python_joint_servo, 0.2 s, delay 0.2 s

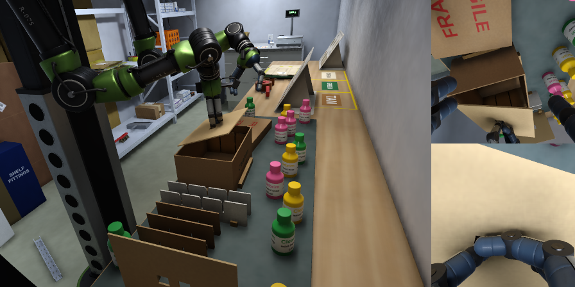R joints -26 8 101 32 -99 103, 464 12 182, 11 -10 -99, 34 -93 14, 0, tips 0 -14 145, 12 -14 124, -12 15 146. L joints 24 1 108 54 -81 152, 503 232 230, 3 -54 -84, 93 -29 23, 91, tips 0 55 146, 12 -54 146, -12 -54 146. Torso joints 812. Base. Camera 734 -699 496, -33 83 -45, 94 33 -7
right.servo_j([-0.461, 0.137, 1.763, 0.559, -1.734, 1.794])
right.gripper.move(0.000)
right.move_thumb(0.000, -0.014, 0.145)
right.move_index(0.012, -0.014, 0.124)
right.move_middle(-0.012, 0.015, 0.146)
left.servo_j([0.412, 0.015, 1.878, 0.949, -1.413, 2.656])
left.gripper.move(0.091)
left.move_thumb(0.000, 0.055, 0.146)
left.move_index(0.012, -0.054, 0.146)
left.move_middle(-0.012, -0.054, 0.146)
torso.move(0.812)
base.move(0.000, 0.000, 0.000)

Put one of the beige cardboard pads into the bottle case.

right.servo_j([-0.438, 0.115, 1.656, 0.589, -1.638, 1.699])
right.move_thumb(0.000, -0.009, 0.143)
right.move_index(0.012, -0.015, 0.123)
right.move_middle(-0.012, 0.009, 0.145)
